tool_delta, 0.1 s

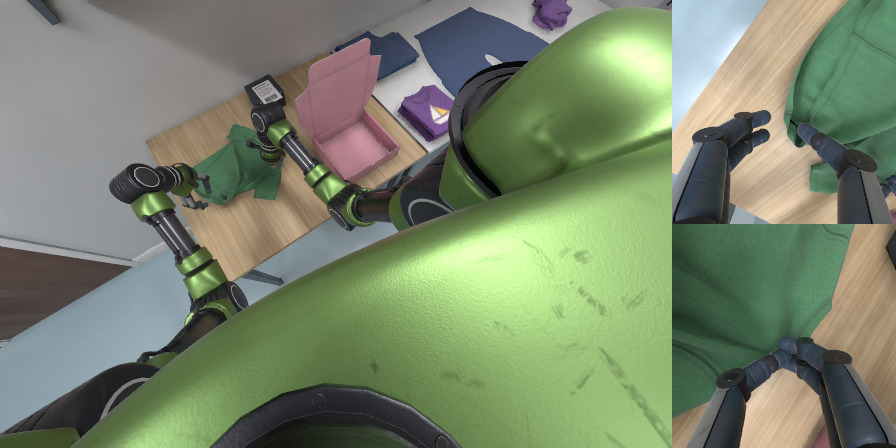R -224 741 512, -9 91 41, 20 -39 90, 0, tips 0 0 143, 12 3 145, -12 2 145. L -435 678 317, -2 100 2, 28 -2 96, 29, tips 0 24 145, 12 -23 147, -12 -23 147. Base. Camera 1560, 0 95 31, 100 0 0

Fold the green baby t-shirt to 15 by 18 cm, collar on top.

R500500500t500518489i500485492m500484491 L498499524502498504501t500500500i500501500m500500500 B500500500
